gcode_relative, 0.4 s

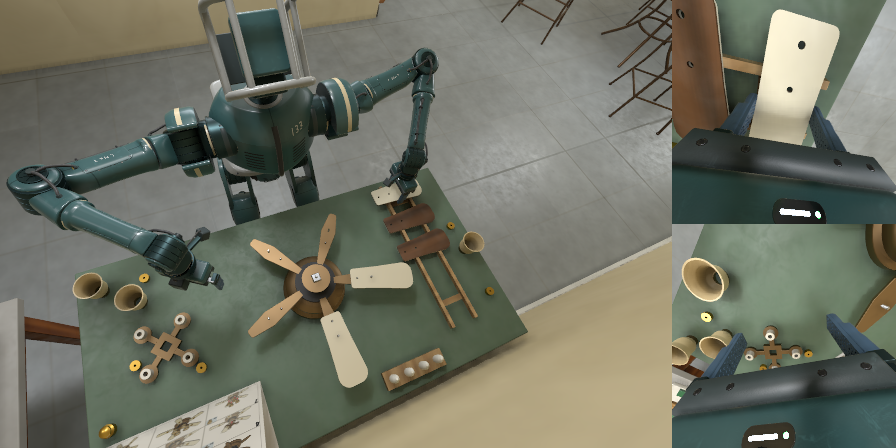R 381 -298 196, 0 0 -100, 56 83 0, 110. L 237 412 37, 0 0 -100, -100 0 0, 70. Base. Camera 681 -127 1024, -36 25 -90, 37 92 11

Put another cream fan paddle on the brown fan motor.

T2 G91 G1 X8.2 Y-17.0 Z23.1 A-0.1 B0.4 C-21.8 S60.4
